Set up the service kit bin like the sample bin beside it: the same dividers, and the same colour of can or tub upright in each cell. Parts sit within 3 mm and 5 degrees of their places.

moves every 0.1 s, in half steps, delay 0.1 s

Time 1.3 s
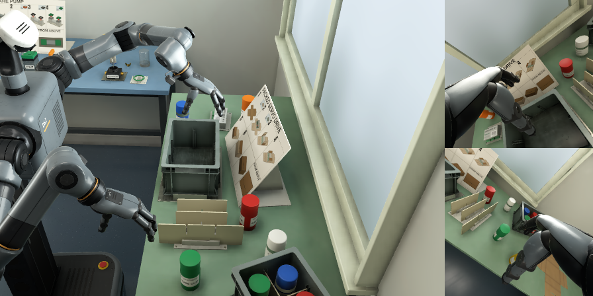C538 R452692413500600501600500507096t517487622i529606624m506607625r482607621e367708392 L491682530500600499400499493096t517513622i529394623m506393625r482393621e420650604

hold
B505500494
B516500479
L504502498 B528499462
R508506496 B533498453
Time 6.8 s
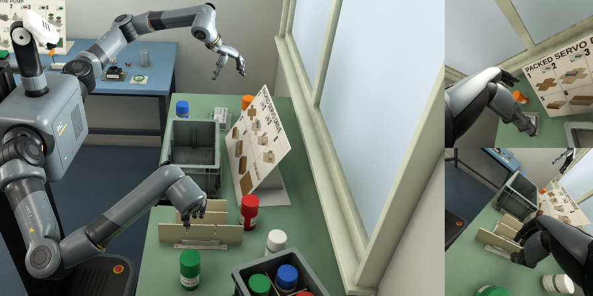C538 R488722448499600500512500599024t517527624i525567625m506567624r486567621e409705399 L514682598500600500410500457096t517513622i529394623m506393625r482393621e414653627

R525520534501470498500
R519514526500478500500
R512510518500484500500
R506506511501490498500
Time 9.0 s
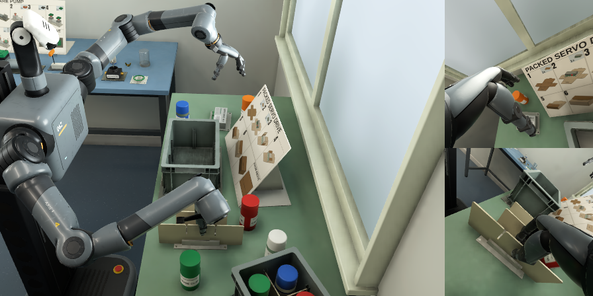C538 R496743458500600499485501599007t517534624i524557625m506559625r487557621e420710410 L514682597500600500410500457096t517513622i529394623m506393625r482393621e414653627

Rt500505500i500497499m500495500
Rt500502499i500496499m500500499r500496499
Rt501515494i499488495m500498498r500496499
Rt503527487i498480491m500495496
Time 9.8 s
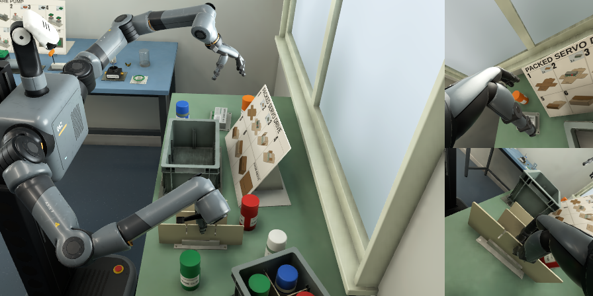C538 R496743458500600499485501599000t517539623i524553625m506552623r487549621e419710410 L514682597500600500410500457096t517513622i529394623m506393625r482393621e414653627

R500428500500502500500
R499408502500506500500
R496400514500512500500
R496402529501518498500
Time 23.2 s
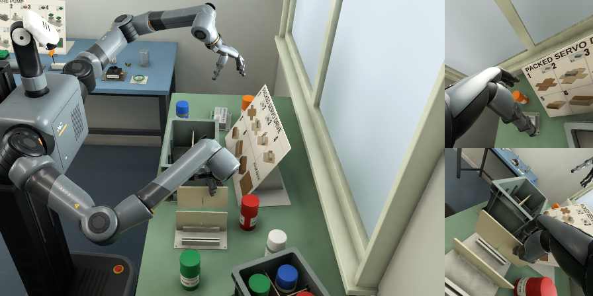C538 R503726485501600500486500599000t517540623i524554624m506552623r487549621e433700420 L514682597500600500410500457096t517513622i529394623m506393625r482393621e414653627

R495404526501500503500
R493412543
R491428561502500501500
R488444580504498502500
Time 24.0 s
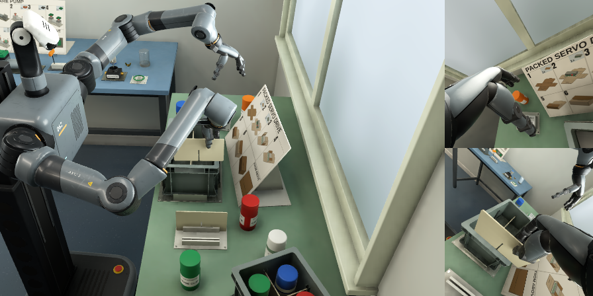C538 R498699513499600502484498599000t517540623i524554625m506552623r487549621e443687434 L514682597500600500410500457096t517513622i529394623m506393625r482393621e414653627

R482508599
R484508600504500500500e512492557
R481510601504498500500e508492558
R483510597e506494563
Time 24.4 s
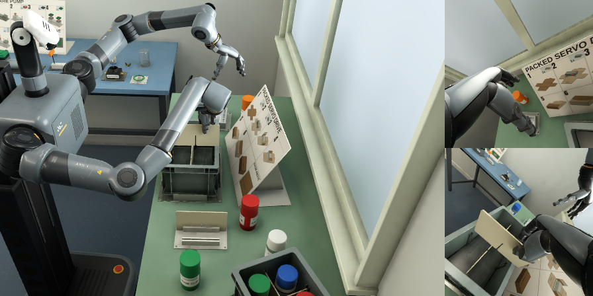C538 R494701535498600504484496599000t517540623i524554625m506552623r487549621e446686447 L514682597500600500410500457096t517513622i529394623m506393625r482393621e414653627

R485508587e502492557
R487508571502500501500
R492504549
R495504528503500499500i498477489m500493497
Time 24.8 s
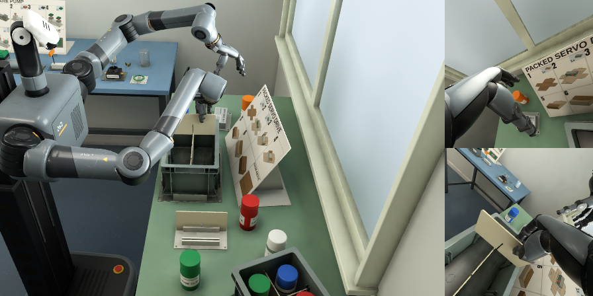C538 R491703552497600504483496598000t517540623i524554625m506552623r487549621e447684460 L514682598500600500410500457096t517513622i529394623m506393625r482393621e414653627

R496500516
R498500506
R499500502
hold
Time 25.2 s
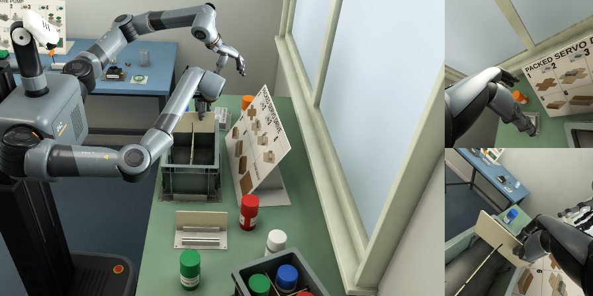C538 R490703556498600505483495598000t517540623i524554625m506552624r487549621e447684463 L514682597500600500410500457096t517513622i529394623m506393625r482393621e414653627

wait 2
R501502503501502503500
R504508506500502504500
R502512505
R500514504500502500500
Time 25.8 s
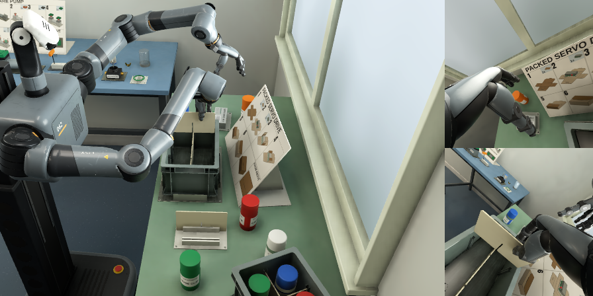C538 R491704557497600505484494599000t517540623i524554625m506552624r487549621e447684464 L514682597500600500410500457096t517513622i529394623m506393625r482393621e414653627

R500518500
R499520497
R499530497
R500538500
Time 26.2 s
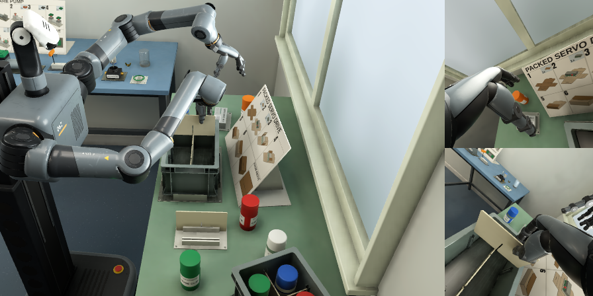C538 R491708557496600505485494599000t517540623i524554625m506552624r487549621e446686464 L514682597500600500410500457096t517513622i529394623m506393625r482393621e414653627

R499536502
R499530502
R498526499
R498522499
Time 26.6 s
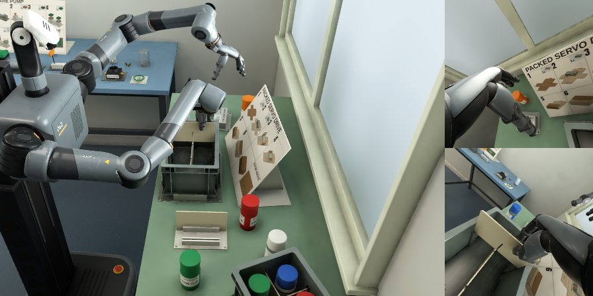C538 R491716558496600505485494599000t517540623i524554625m506552624r487549621e446690464 L514682598500600500410500457096t517513622i529394623m506393625r482393621e414653627

R500512500
R500504500
hold
hold
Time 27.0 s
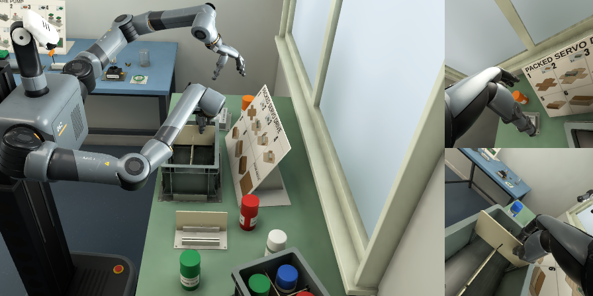C538 R491719557496600505485494599000t517540623i524554625m506552624r487549621e445692463 L514682598500600500410500457096t517513622i529394623m506393625r482393621e414653627

R500520500
R500544500i498477488m500494497r500494497
R500562500
R500568500
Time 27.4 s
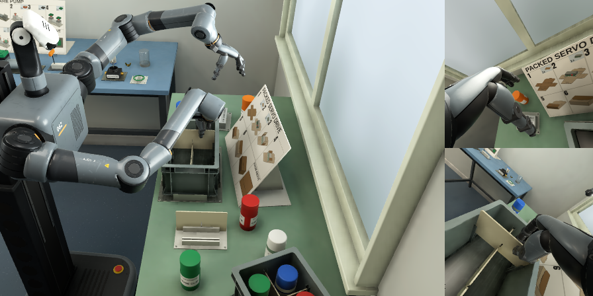C538 R491726557496600505485494599000t517540623i524554625m506552624r487549621e445694463 L514682597500600500410500457096t517513622i529394623m506393625r482393621e414653627

R498562499
R498550499502500501500
R498536499e498510499
R500522500
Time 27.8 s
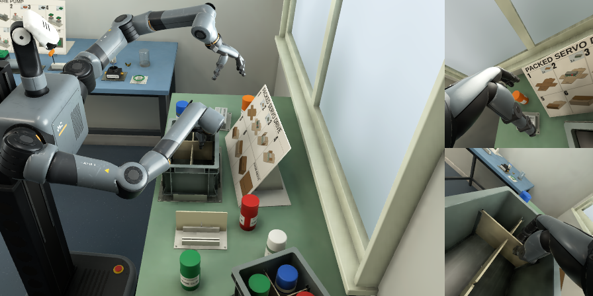C538 R491739557495600506485494599000t517540623i524554625m506552624r487549620e443700464 L514682598500600500410500457096t517513622i529394623m506393625r482393621e414653627

hold
R500502500t503525489i499482492m500496498r500496498
Rt501509497i499494497m500499499r500499499
Rt500499500i500501500m500501500r500501500
Rt500499500i500501500m500501500r500501500
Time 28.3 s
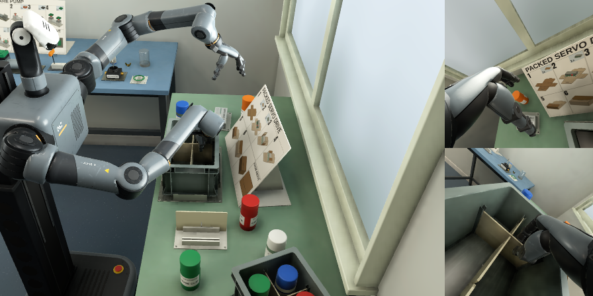C538 R491741557496600506485494599000t517539623i524554625m506553624r487550620e442701463 L514682598500600500410500457096t517513622i529394623m506393625r482393621e414653627

Rt500499500i500501500m500502500r500502500
Rt500498500i500502500m500502500r500502500
Rt500495499i501507499m500506500r499507500
Rt500489500i501512500m500512501r499513500
Rt500491501i501509500r499510500
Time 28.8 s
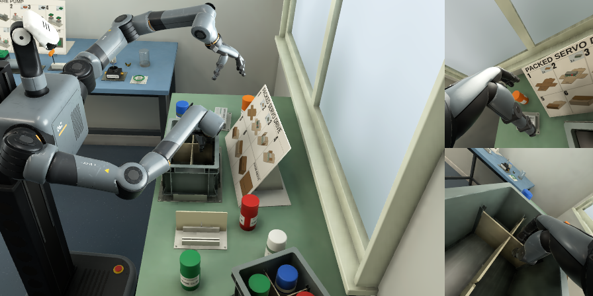C538 R491741557496600506485494599005t517535623i524558625m506556624r487554621e442701463 L514682597500600500410500457096t517513622i529394623m506393625r482393621e414653627

Rr499509500
hold
R498496499m500501500
R498476499
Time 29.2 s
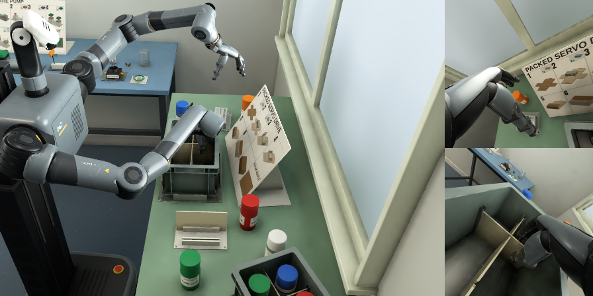C538 R491741557496600506485494599024t517526624i525567625m506566625r486566621e442701463 L514682597500600500410500457096t517513622i529394623m506393625r482393621e414653627

R501452498
R501426498
R501406498
R501400494498500499500
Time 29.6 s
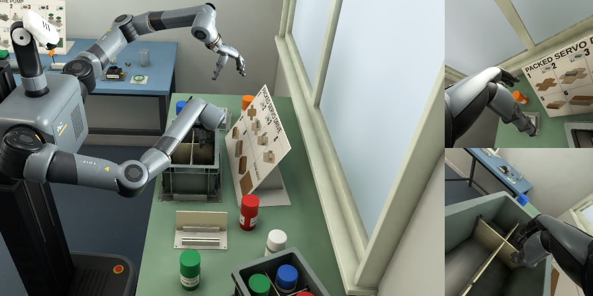C538 R491731557496600506485493599024t517526624i525567625m506567625r486567621e444697463 L514682597500600500410500457096t517513622i529394623m506393625r482393621e414653627

R502400481
R506420450
R510446420498500499500e508480445
R514472401
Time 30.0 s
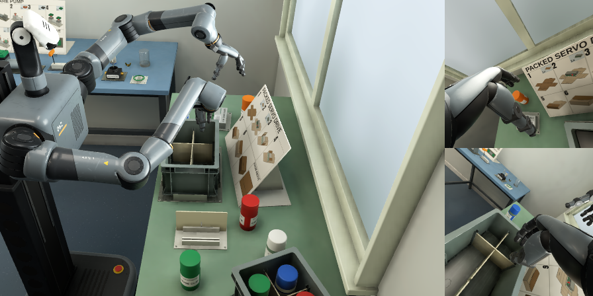C538 R491710552496600505485494599024t517526624i525567625m506567625r486567621e446689460 L514682598500600500410500457096t517513622i529394623m506393625r482393621e414653627

R514492395498500499500
R515506393
R514514395496500500500
R514520395
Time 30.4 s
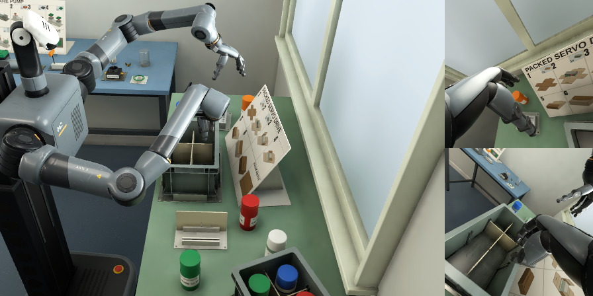C538 R495706530498600505485495599024t517526624i525567625m506567625r486567621e445690444 L514682597500600500410500457096t517513622i529394623m506393625r482393621e414653627

R514522395498500499500
R515520393498500499500
R514520395e476504444
R515522398496500498500
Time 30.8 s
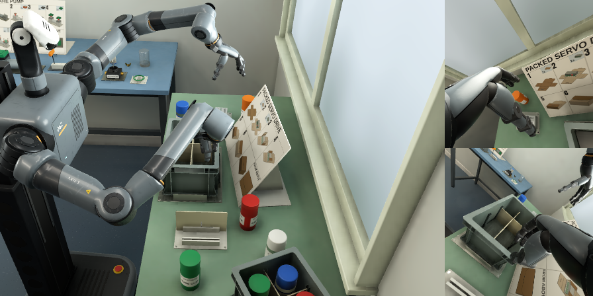C538 R498711507498600503485497599024t517526624i525567625m506567625r486567621e440694430 L514682597500600500410500457096t517513622i529394623m506393625r482393621e414653627

R515526398
R514532401
R511538407496500498500
R510542426
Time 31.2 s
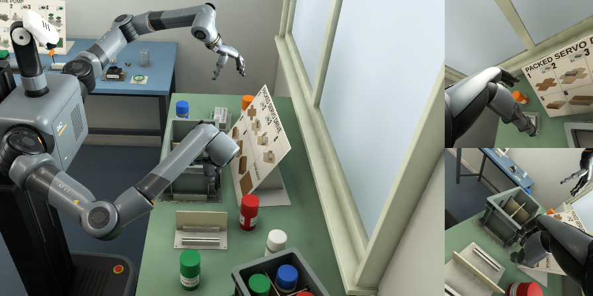C538 R501716484499600502485498599024t517526624i525567625m506567625r486567621e434696419 L514682597500600500410500457096t517513622i529394623m506393625r482393621e414653627

R507544447
R504534471
R501522492
R500514500
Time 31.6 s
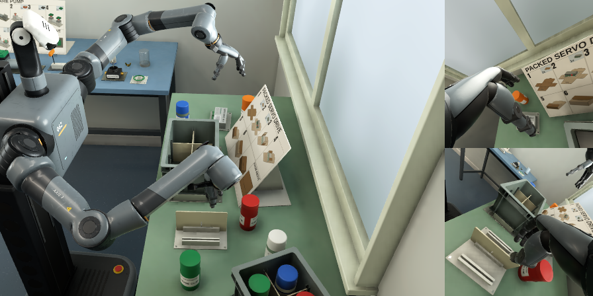C538 R502725472500600501485499599024t517526624i525567625m506567625r486567621e430698415 L514682597500600500410500457096t517513622i529394623m506393625r482393621e414653627

R500506500
hold
hold
hold
R499516502
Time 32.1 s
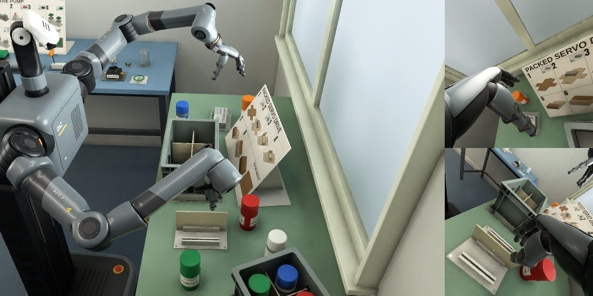C538 R503727471500600500485500599024t517526624i525567625m506567625r486567621e430699415 L514682597500600500410500457096t517513622i529394623m506393625r482393621e414653627

R499534502
R500542500
R500542500498500499500
R500538500
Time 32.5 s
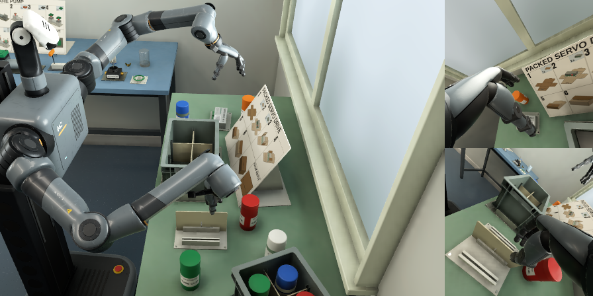C538 R503733472500600500485500599024t517526624i525567625m506567625r486567621e429701415 L514682597500600500410500457096t517513622i529394623m506393625r482393621e414653627

R500536500500500500500t500504500i500497500m500497500r500498500
R498534499t500507500i499495500m500495500r500496500
R500528500i499495500m500495500
R500516500t500506500i499494500m500495500r500496500
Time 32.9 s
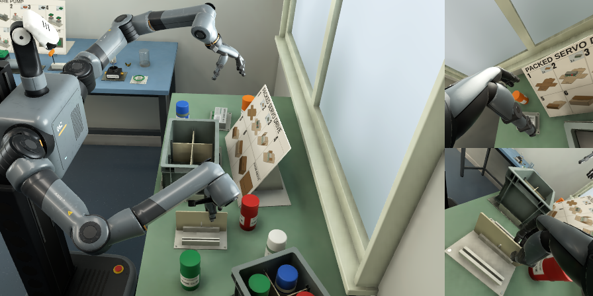C538 R503740471500600500486500599021t517528624i525565625m506565625r486566621e428704416 L514682597500600500410500457096t517513622i529394623m506393625r482393621e414653627

Rt500505500i499494500m500495500r500496500
Rt500506500i499494500m500495500r500496500
Rt500506500i499494500m500494500r500496500
Rt500506500i499494500m500494500r500496500
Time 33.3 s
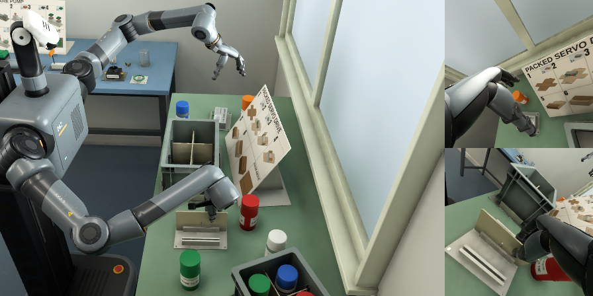C538 R503743471500600500485500599005t517536624i524557625m506558625r486560621e428705416 L514682597500600500410500457096t517513622i529394623m506393625r482393621e414653627

Rt500502499i500497499m500497499r500495500
Rt501515494i499490496m500497498r501491500
Rt504529486i499484492m500495496
Rt506537480i498478489m500492495
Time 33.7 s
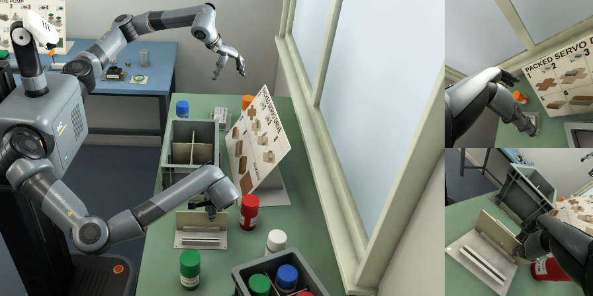C538 R503743471500600500486500599000t517539624i524555625m506554624r487554621e428705416 L514682597500600500410500457096t517513622i529394623m506393625r482393621e414653627

Rr500494497
R500496500t505534481i498477488m500491495e502492496
R500478500m500491496
R500454500
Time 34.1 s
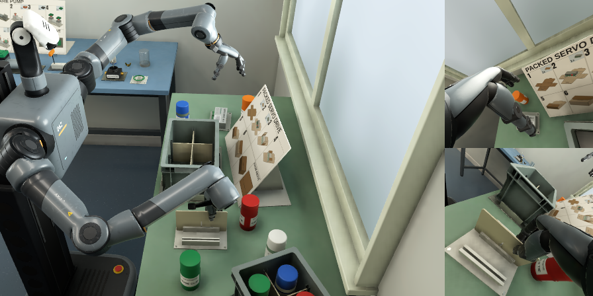C538 R503743471500600500486500599000t517541623i524555625m506553624r487551621e428705416 L514682597500600500410500457096t517513622i529394623m506393625r482393621e414653627

R500426500
R499404502
R496400516
R493402532
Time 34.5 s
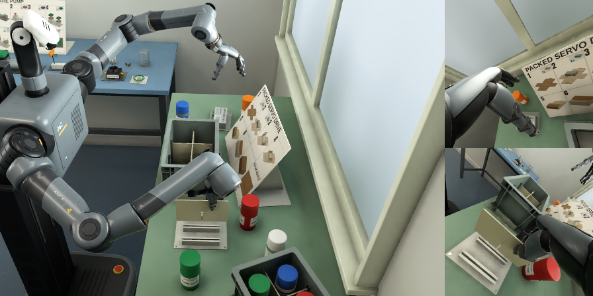C538 R503728472500600500486500599000t517541623i524555625m506553624r487551621e430699415 L514682597500600500410500457096t517513622i529394623m506393625r482393621e414653627

R491412551501500503500
R489422567
R485436581502498501500
R482450592504498502500e525476534
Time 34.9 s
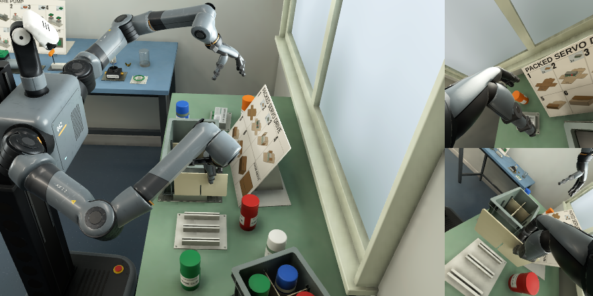C538 R501708482499600500486500599000t517541623i524555625m506553624r487551621e435692419 L514682597500600500410500457096t517513622i529394623m506393625r482393621e414653627

R481464596e525480539
R480472598502500501500
R481478601504498502500
R480482602
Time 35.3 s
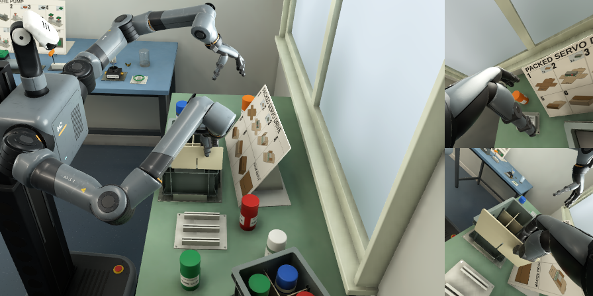C538 R497700503498600502485498599000t517541623i524555625m506553624r487551621e441688428 L514682597500600500410500457096t517513622i529394623m506393625r482393621e414653627

R480490602504500500500
R481498601504500500500
R484512582
R488522560502498501500
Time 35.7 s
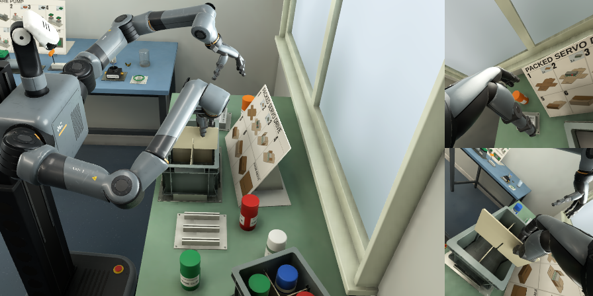C538 R493697526498600504484496599000t517541623i524555625m506553624r487551621e445686441 L514682598500600500410500457096t517513622i529394623m506393625r482393621e414653627

R493524532
R498520510503500499500
R499512502
R498506499
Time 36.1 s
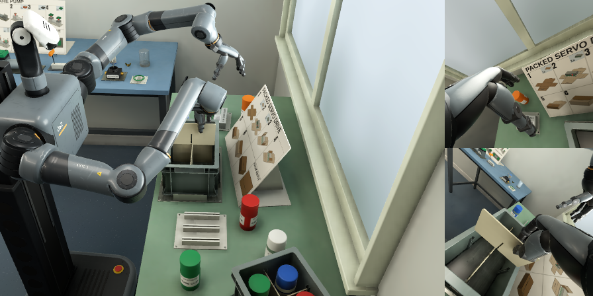C538 R491702535497600504483495598000t517541623i524555625m506553624r487551621e446688446 L514682598500600500410500457096t517513622i529394623m506393625r482393621e414653627

hold
Rm500493496
hold
hold
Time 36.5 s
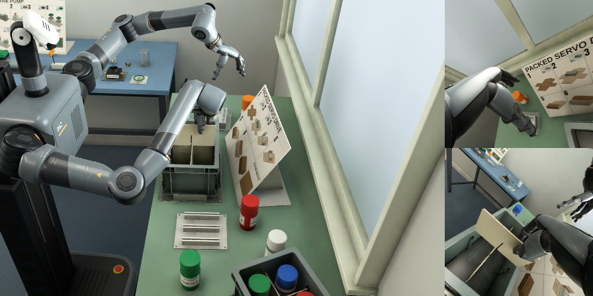C538 R491703535498600505483495598000t517541623i524555625m506553624r487551621e446689446 L514682598500600500410500457096t517513622i529394623m506393625r482393621e414653627

R501504498502502501500
R501510498
R501512498
R500512500t506534482i498476488
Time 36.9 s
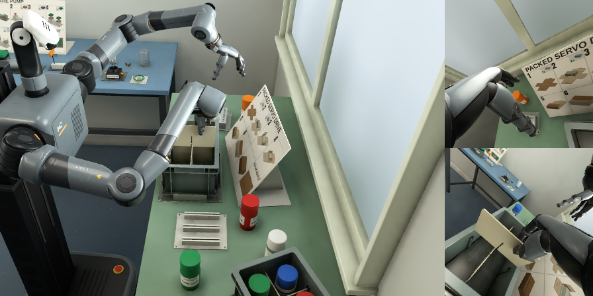C538 R491705535497600506484494599000t517541623i524555625m506553624r487551621e445690445 L514682597500600500410500457096t517513622i529394623m506393625r482393621e414653627

R500514500
R500516500
R498520499
R498524499
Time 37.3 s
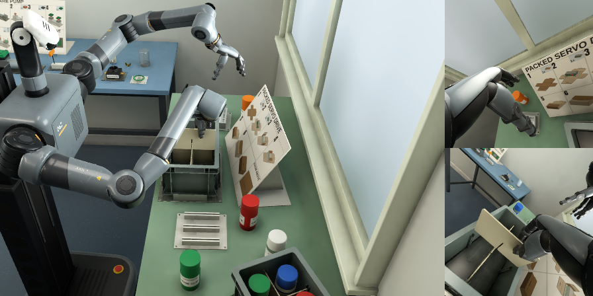C538 R491708535497600506484494599000t517541623i524555625m506553624r487551621e445691445 L514682598500600500410500457096t517513622i529394623m506393625r482393621e414653627

R500530500
R500534500
R500528500
R498524499e495508491
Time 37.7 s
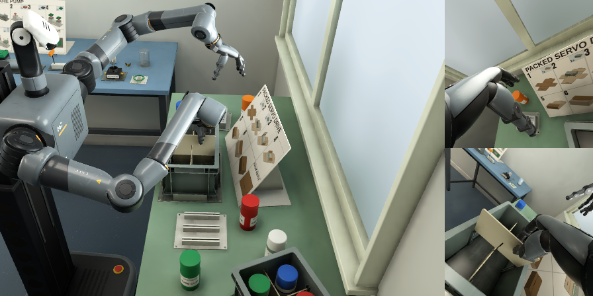C538 R491715535497600506484494599000t517541623i524555625m506553624r487551621e444695444 L514682597500600500410500457096t517513622i529394623m506393625r482393621e414653627

R498522499e497504492
R500520500
R500512500
Rm500493497r500494497
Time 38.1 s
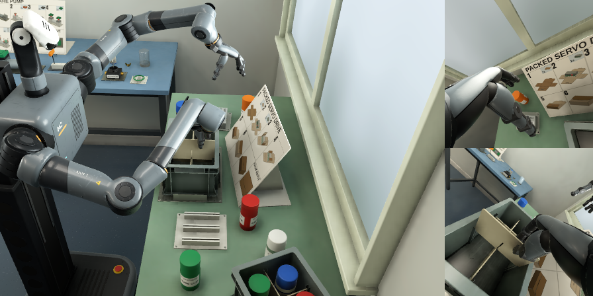C538 R491720535497600506484494599000t517541623i524555625m506553624r487550621e443696443 L514682597500600500410500457096t517513622i529394623m506393625r482393621e414653627

hold
hold
R500520500
R500544500
R500562500502502501500
